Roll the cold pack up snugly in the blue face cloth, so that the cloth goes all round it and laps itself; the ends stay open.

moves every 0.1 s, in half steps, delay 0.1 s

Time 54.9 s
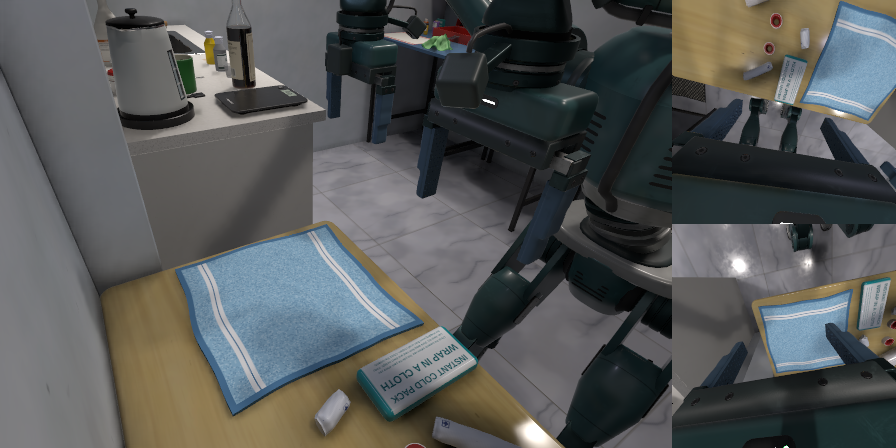C535 R511559399500600499554499416110e540496468 L533552327499600501446499584110e598510290

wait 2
R499500504500502500500
R496500509498506500500
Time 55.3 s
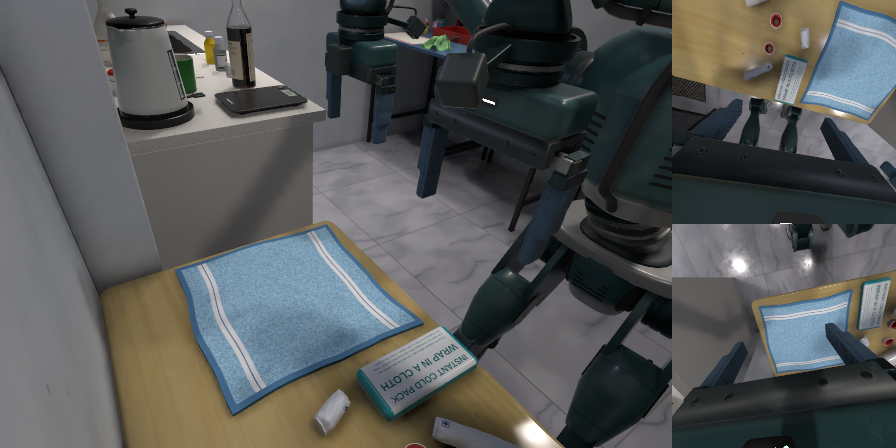C535 R511559399500600499554499416110e540496468 L533552327499600501446499584110e598510290

R493500516498512502500
R490498522498516502500e512502518
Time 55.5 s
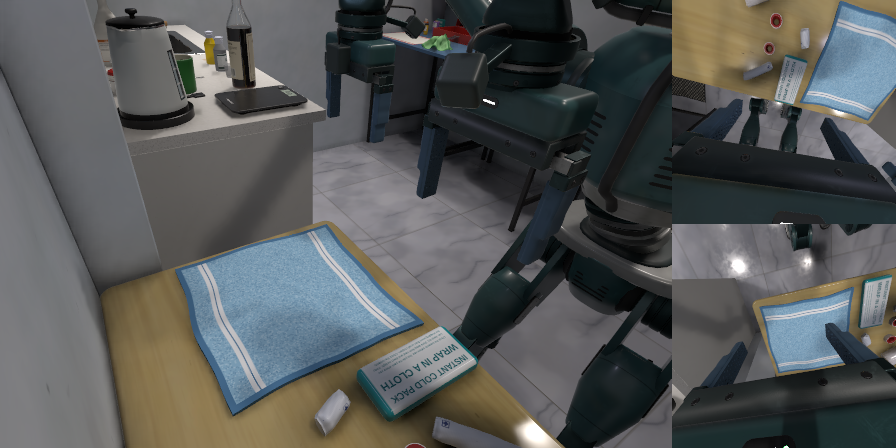C535 R510559401500600498550499414110e541496470 L533552327499600501446499584110e598510290

R488498529496520501500e517502523
R486500533496524501500e518506527
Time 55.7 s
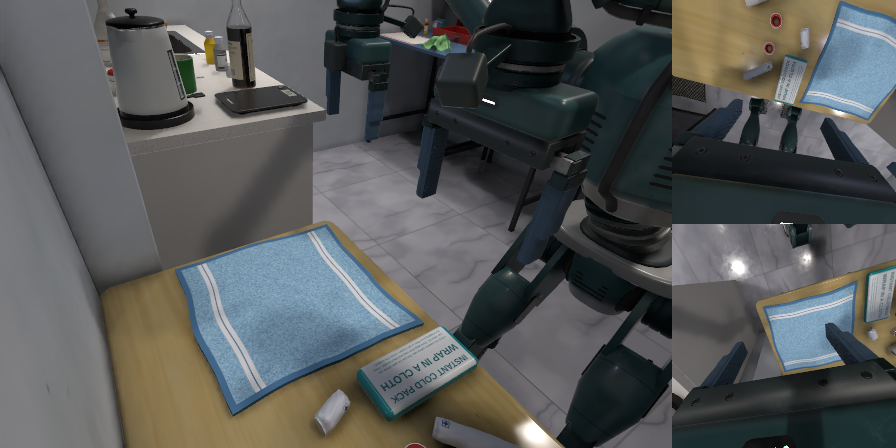C535 R509559403499600498546498411110e542496471 L533552327499600501446499584110e598510290

R487502537496528501500e519510531
R488504541494532501500e522514536
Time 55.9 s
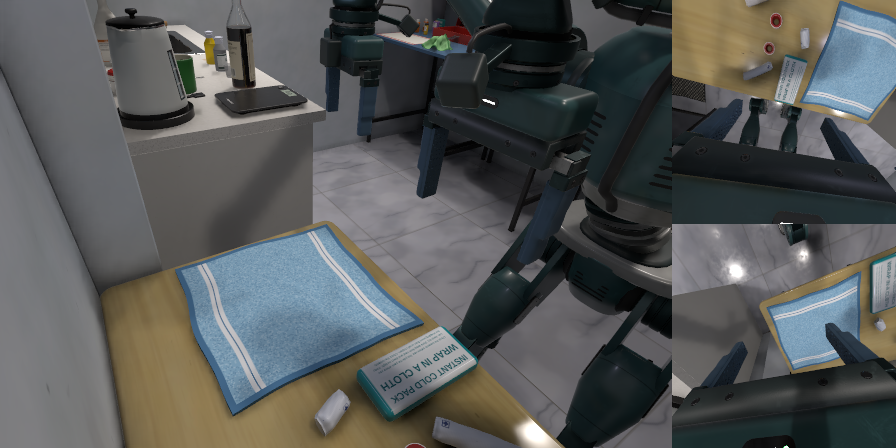C535 R507559407498600496537497407110e544497474 L533552327499600501446499584110e598510290

R489508545492534502500e523520540
R489512547492536500500e523524542
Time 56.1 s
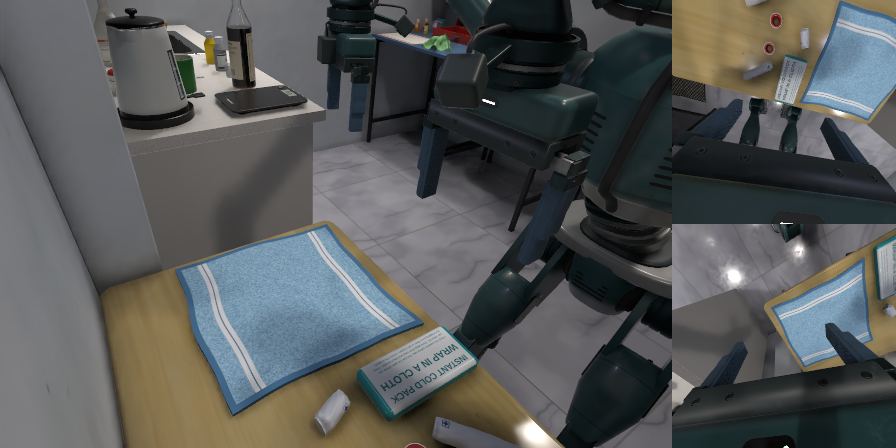C535 R506560413497600493522494403110e548500481 L533552327499600501446499584110e598510290

R491516545491538498500e523526540
R494520542489540496500e523532540
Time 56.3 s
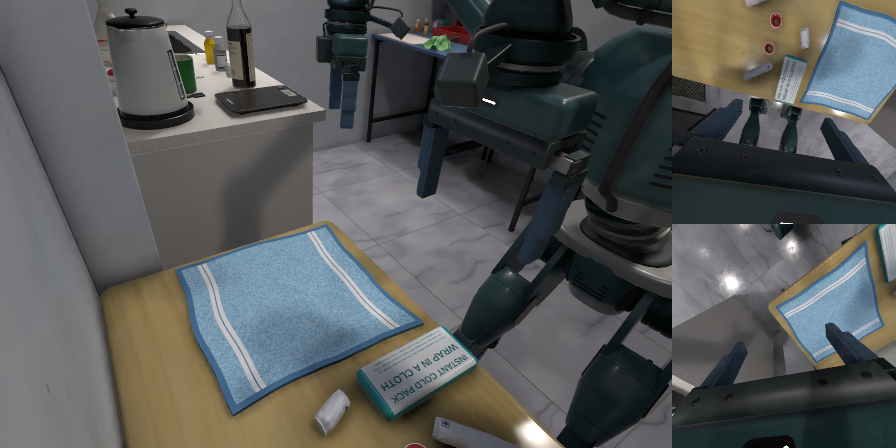C535 R505562418497599489507490401110e550503485 L533552327499600501446499584110e598510290

R498524539489540494500
R499528535488540492500
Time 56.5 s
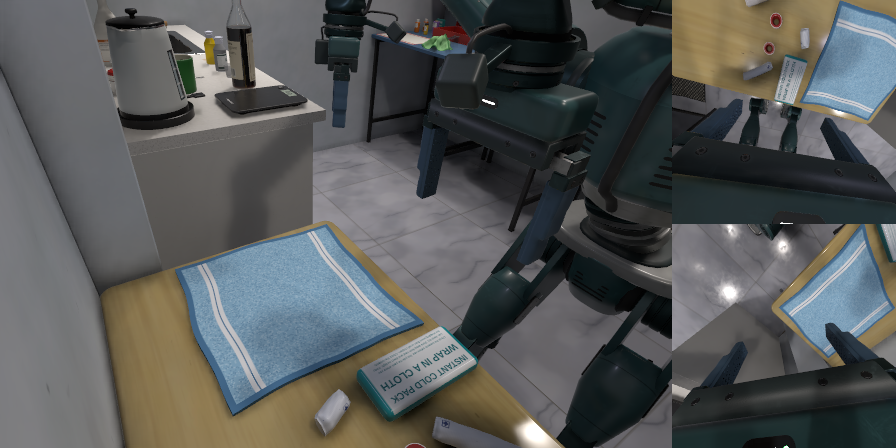C535 R504564421497599486496486401110e551505488 L533552327499600501446499584110e598510290

R504534528486540491500e516550538
R508540517485538489500e509558535
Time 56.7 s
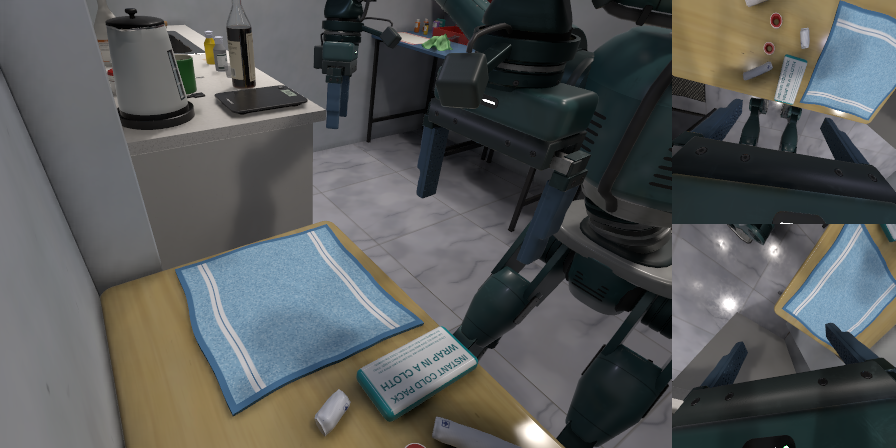C535 R504567425497598482480482404110e554509492 L533552327499600501446499584110e598510290

R508544509485536487500e504560530
R512546498484534483500e499560523
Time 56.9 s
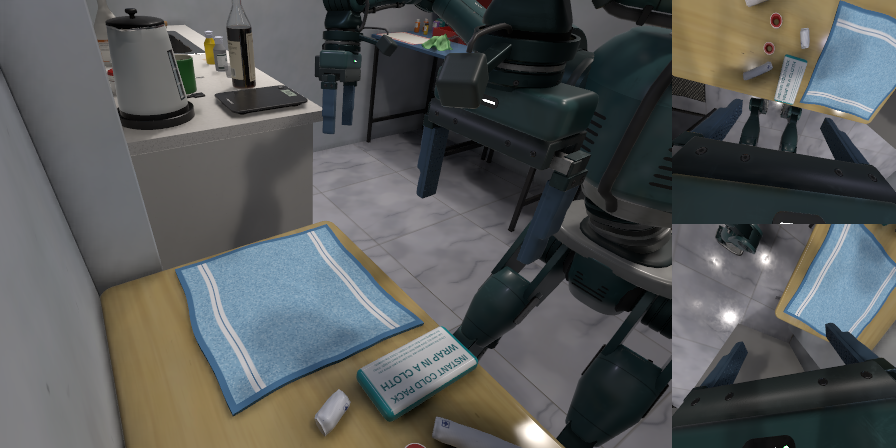C535 R505572427499597474462476410110e555519497 L533552327499600501446499584110e598510290

R515544485486532482500e493564518
R517546474488530482500e486564509
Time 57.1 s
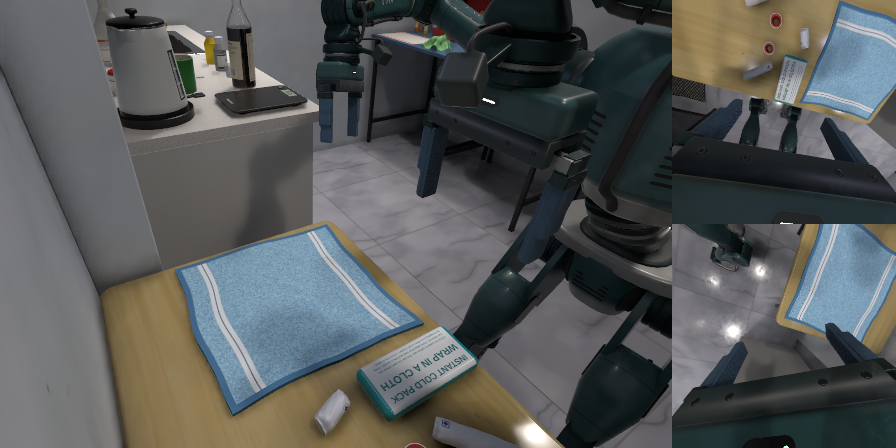C535 R507577425503595469450474417110e555526499 L533552327499600501446499584110e598510290

R519544465488526482500e485558505
R522540457488522482500e479554498
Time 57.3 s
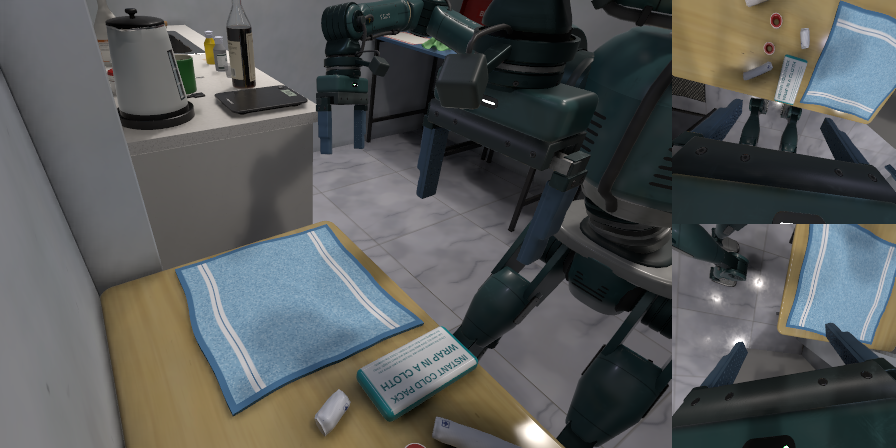C535 R509582422506593464440474424110e553532500 L533552327499600501446499584110e598510290

R522536450492518481500e472552493
R525532444494516483500e464546485
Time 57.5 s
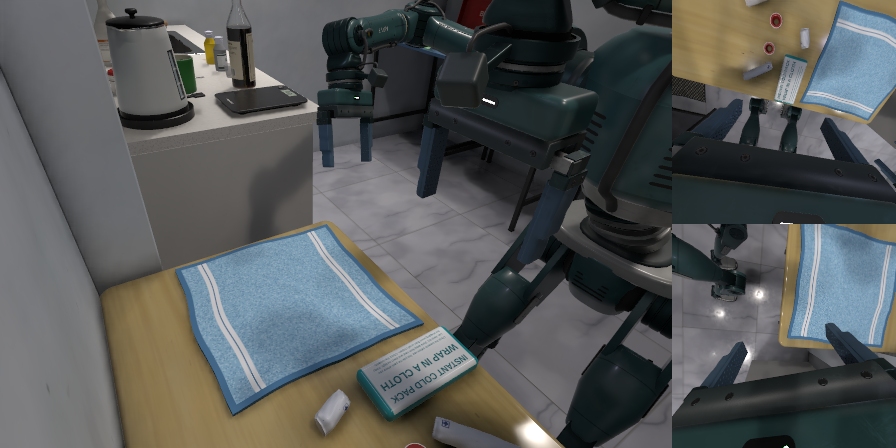C535 R511585418508592461435476429110e552535500 L533552327499600501446499584110e598510290

R527528443497514484500e463538481
R529524443499512484500
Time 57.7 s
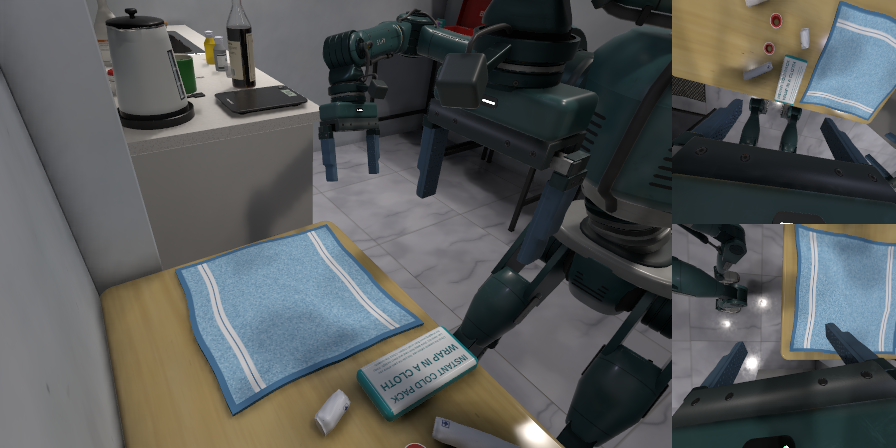C535 R514589410513590458428480434110e546542497 L533552327499600501446499584110e598510290

R529520445501510485500
R530516447504508489500e461514471 Le500498500
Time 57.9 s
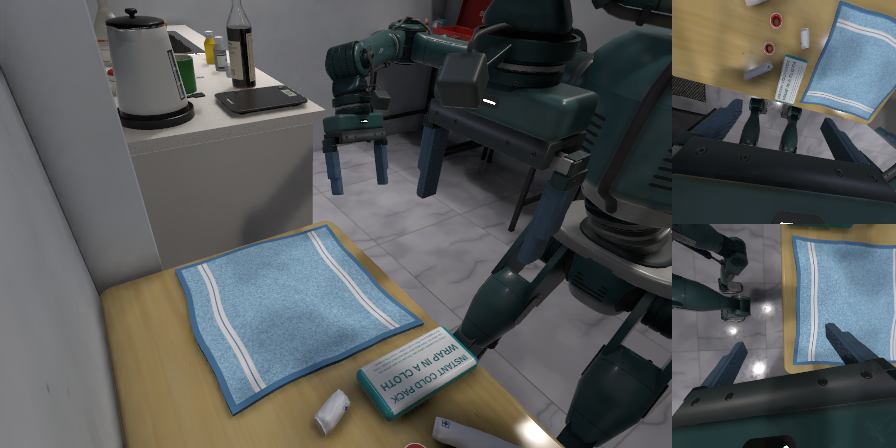C535 R518592404517589458424484437110e542546494 L533552327499600501446499584110e598510290

R529514451504506491500e461504469
R531514451507506493500e460496465 Le500498500
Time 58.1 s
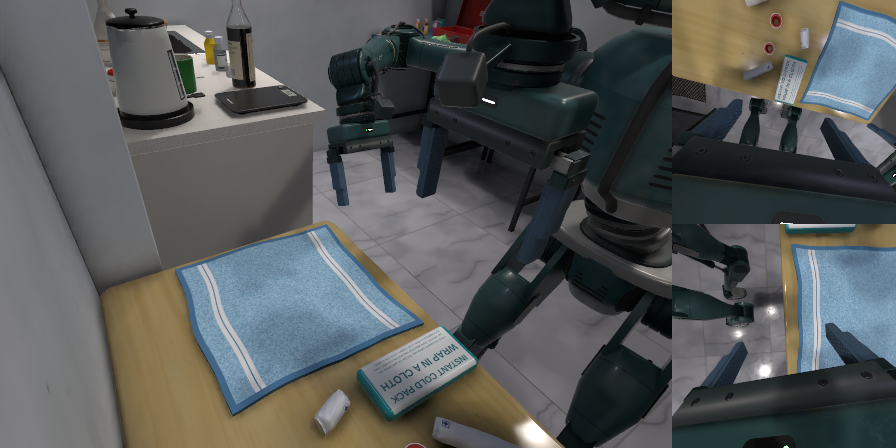C535 R519592401518589459423487438110e540546493 L532552327499600501446499584110e598510290

R528514459509506494500e463494467
R523510471512506498500e469488470 Le500500500
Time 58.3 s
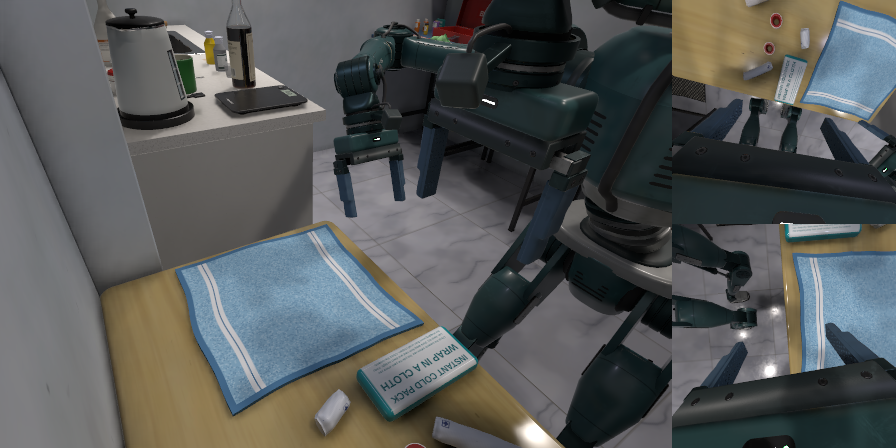C535 R523594395520590461421491439110e536546489 L532552327499600501446499584110e598510290

R522510477512506500500e474484471
R516508480510506500500e476482474 Le500498500
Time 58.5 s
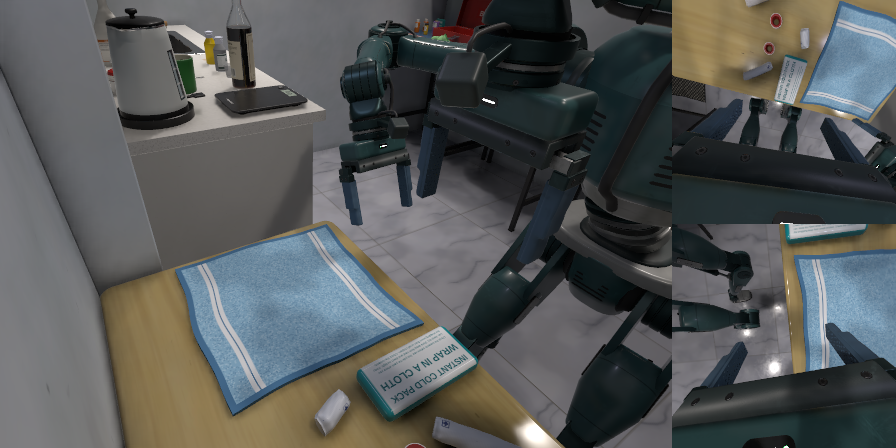C535 R526596392519592466419495441110e531544484 L533552327499600501446499584110e598510290

R513508485510506500500e481480475
R510506490511506502500e483478477
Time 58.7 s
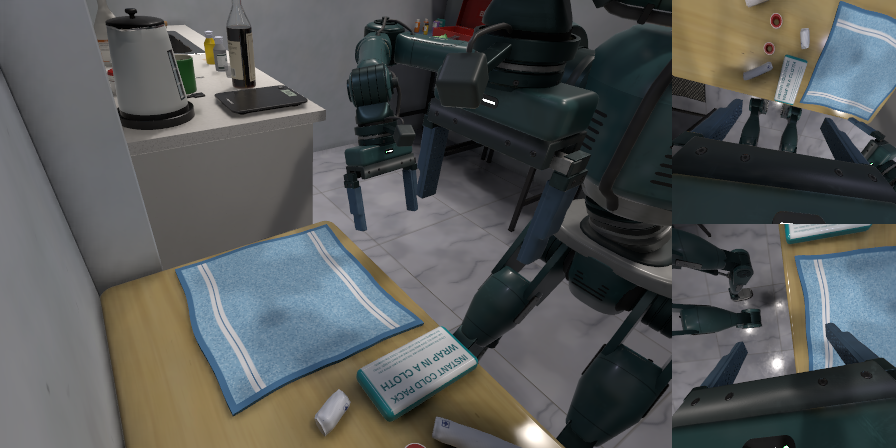C535 R527596390519593468418497442110e529543483 L533552327499600501446499584110e598509290

R509504494511506504500e486478480
R505504497509506504500e490478484
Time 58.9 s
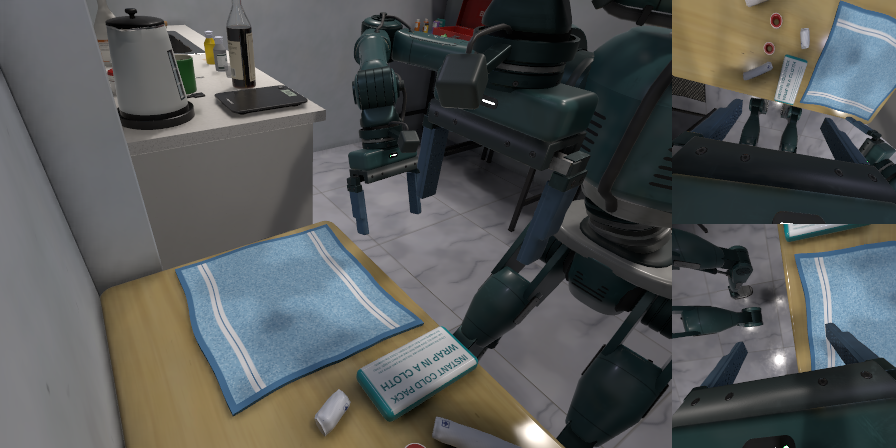C535 R528597389517595472417499445110e527539479 L533552327499600501446499584110e598510290

R504504499509506502500
R502502500507506503500e494484489
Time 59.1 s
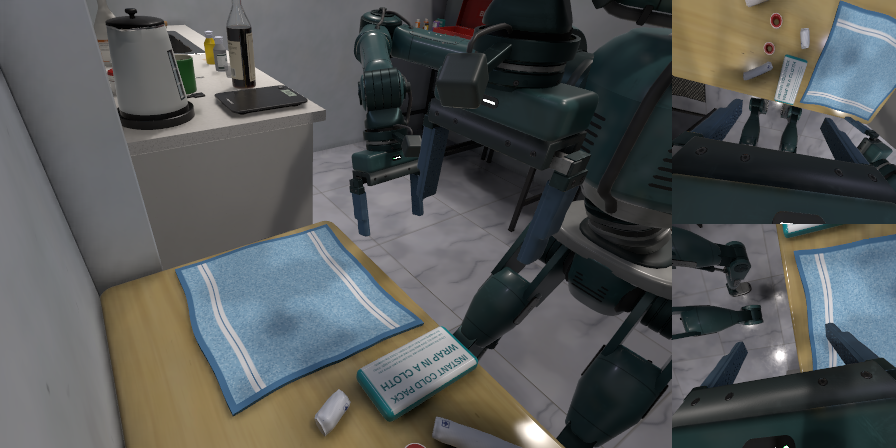C535 R529598389515596475415500447110e526537477 L533552327499600501446499584110e598510291

R502502502505504503500
R500502502505502503500
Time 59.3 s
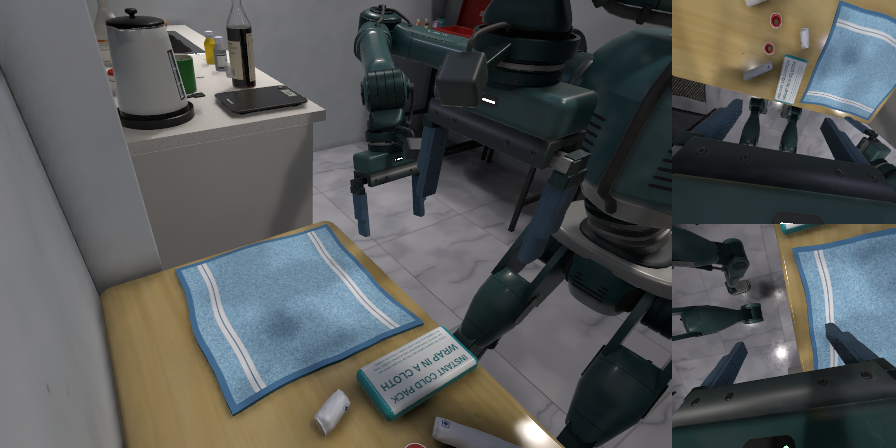C535 R529598389514596476415500448110e526536477 L532552327499600501446499584110e598510291

hold
Re499492496
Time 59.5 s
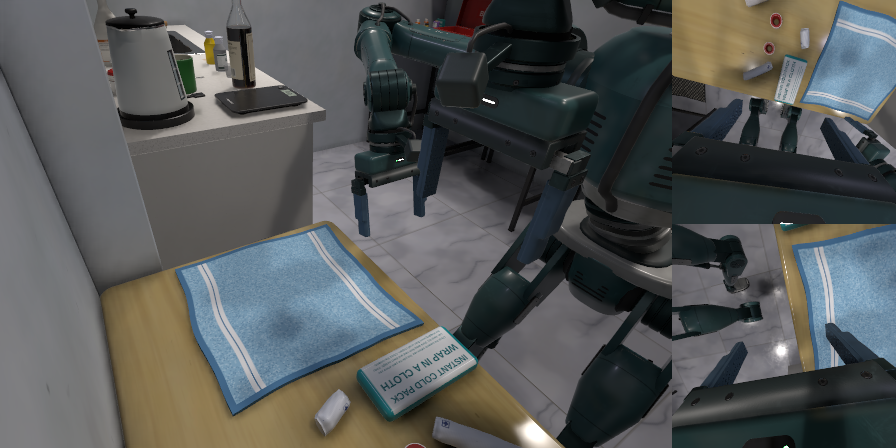C535 R529598389513597478414500448110e525536476 L533552327499600501446499584110e598510290

hold
hold
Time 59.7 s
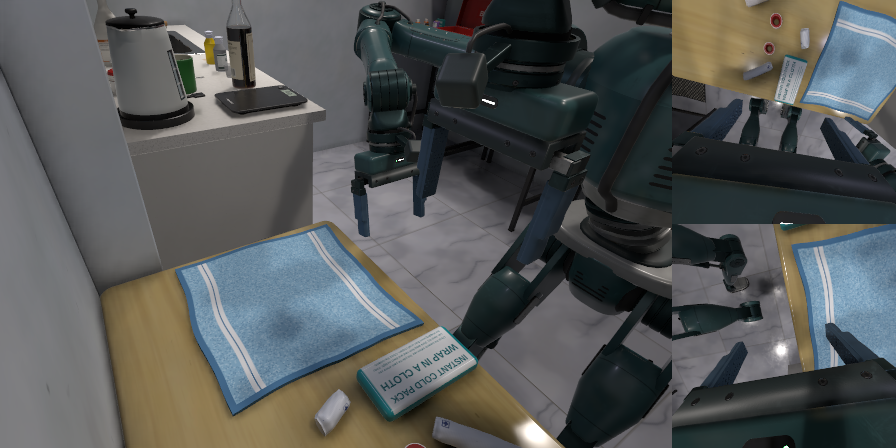C535 R529598389513597478414500448110e525535476 L533552327499600501446499584110e598510290

hold
B500499500
B502495499
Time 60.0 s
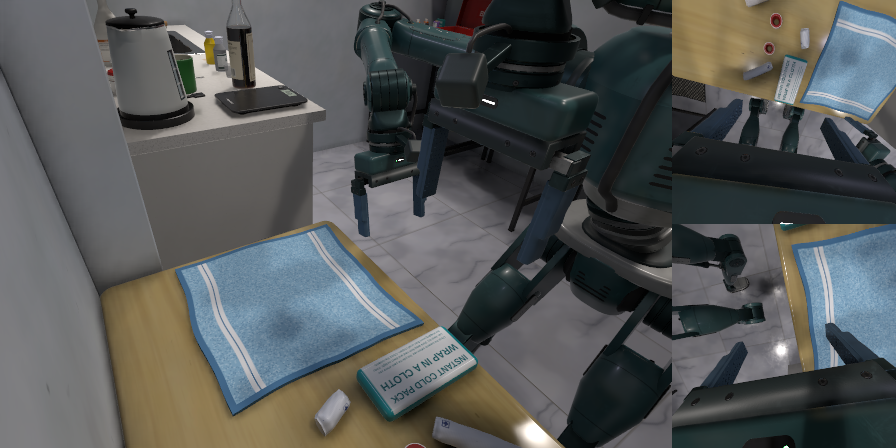C535 R529598389513597478414500448110e525535476 L532552327499600501446499584110e598510290

B504489499
B507483498
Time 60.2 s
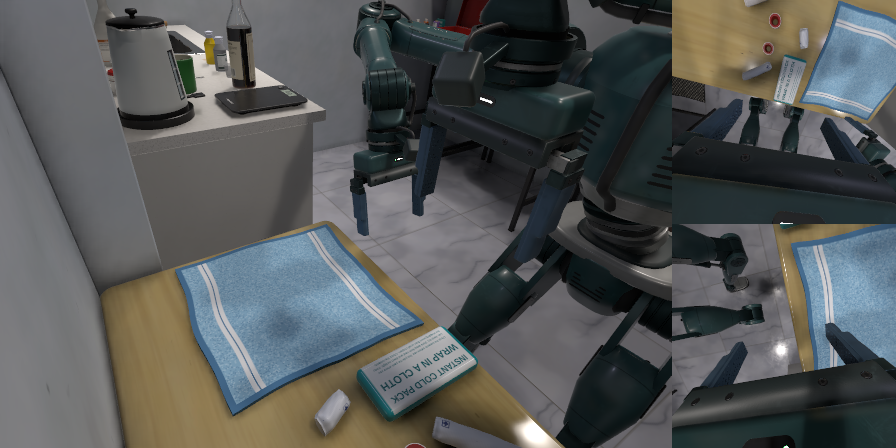C535 R528598390513597478414500448110e524535476 L532552328499600501446499584110e597510291

B509478497
B510474497
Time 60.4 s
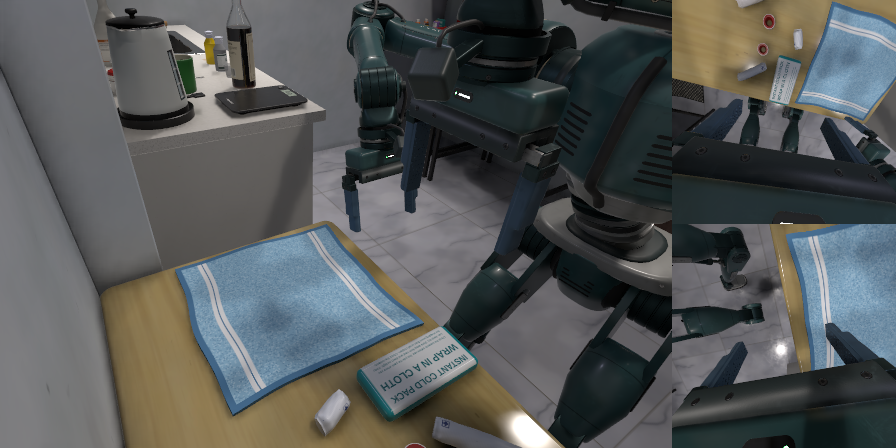C535 R524598393513597478414500449110e522535479 L528552331499600501447499585110e594510293

B512470496
B513467496
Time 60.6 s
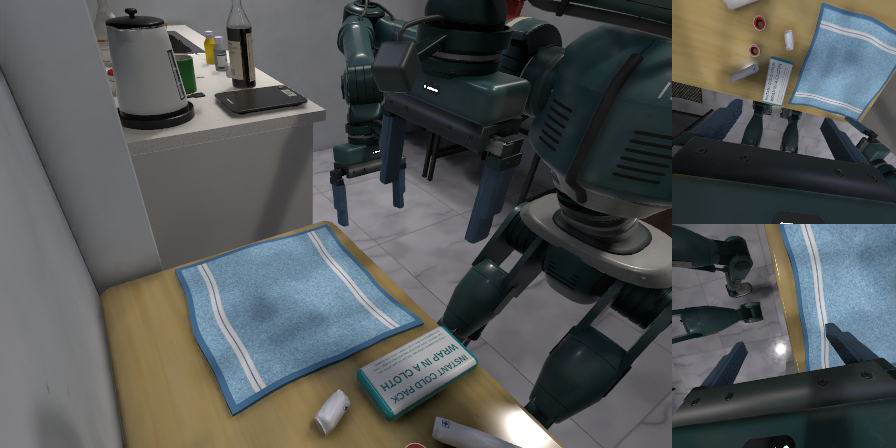C535 R518598399513597478414500449110e515535485 L521552336499600501447499585110e585510299

B513465496
B513465496
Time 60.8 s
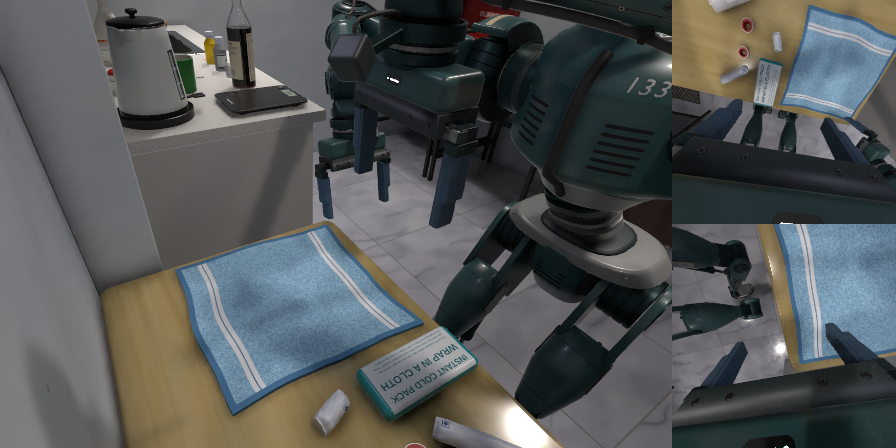C535 R511598404513597478413500450110e509535491 L513552342499600501448499585110e578510304

B514465495
B513466495
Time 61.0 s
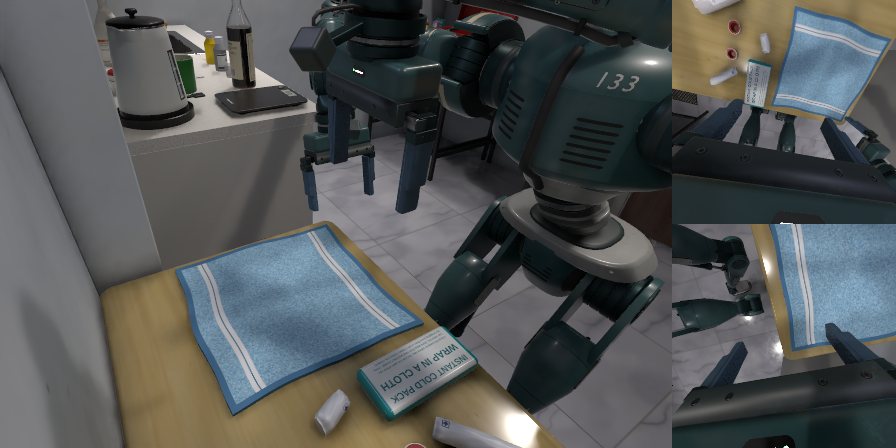C535 R506598409513597477413500450110e506535494 L508552346499600501448499586110e575510307

B513467496
B511471497
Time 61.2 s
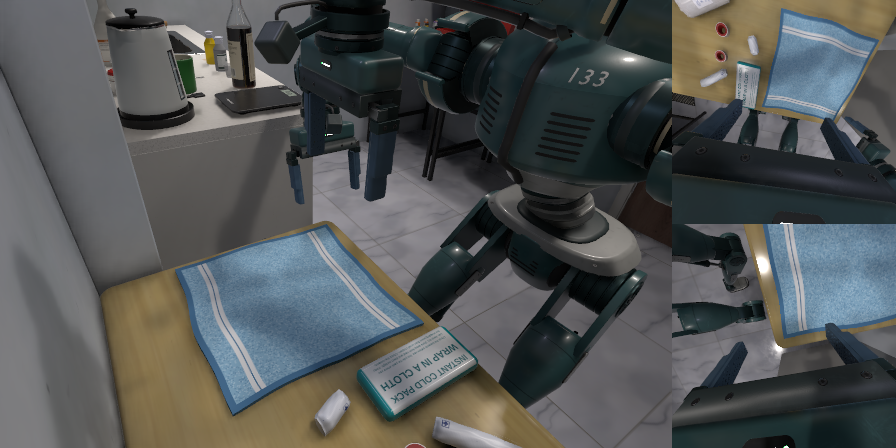C535 R498598415513597477413500451110e497535502 L500552353499600501449499586110e564510314

B510475497
B508481497
